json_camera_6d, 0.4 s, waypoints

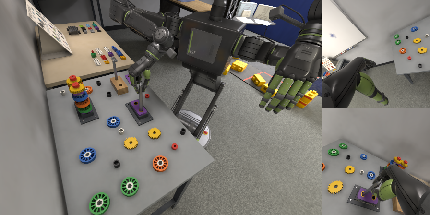R -90 -73 638, -6 82 57, -89 21 -40, 1, tips 14 33 124, 17 55 126, 6 44 65, -10 41 58, -21 38 54. L 306 -40 431, -7 70 72, 57 -56 60, 96, tips 15 12 123, 21 -106 124, 4 -106 125, -13 -107 122, -28 -104 102. Base. Camera 565, 7 -70 -71
{"right": {"position": [-0.090, -0.073, 0.638], "rotation": [0.446, 0.534, -0.718, -0.893, 0.212, -0.397], "gripper": 0.001, "thumb": [0.014, 0.033, 0.124], "index": [0.017, 0.055, 0.126], "middle": [0.006, 0.044, 0.065], "ring": [-0.010, 0.041, 0.058], "little": [-0.021, 0.038, 0.054]}, "left": {"position": [0.306, -0.040, 0.431], "rotation": [-0.817, -0.452, 0.358, 0.572, -0.559, 0.601], "gripper": 0.096, "thumb": [0.015, 0.012, 0.123], "index": [0.021, -0.106, 0.124], "middle": [0.004, -0.106, 0.125], "ring": [-0.013, -0.107, 0.122], "little": [-0.028, -0.104, 0.102]}, "base": [0.000, 0.000, 0.000]}

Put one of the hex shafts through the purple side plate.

{"right": {"position": [-0.090, -0.071, 0.640], "rotation": [0.446, 0.534, -0.718, -0.893, 0.212, -0.396], "gripper": 0.000, "thumb": [0.017, 0.047, 0.119], "index": [0.019, 0.041, 0.120], "middle": [0.006, 0.044, 0.065], "ring": [-0.010, 0.040, 0.059], "little": [-0.020, 0.038, 0.054]}, "left": {"position": [0.306, -0.040, 0.431], "rotation": [-0.817, -0.452, 0.358, 0.572, -0.559, 0.601], "gripper": 0.096, "thumb": [0.015, 0.012, 0.123], "index": [0.021, -0.106, 0.124], "middle": [0.004, -0.106, 0.125], "ring": [-0.013, -0.107, 0.122], "little": [-0.028, -0.104, 0.102]}, "base": [0.000, 0.000, 0.000]}
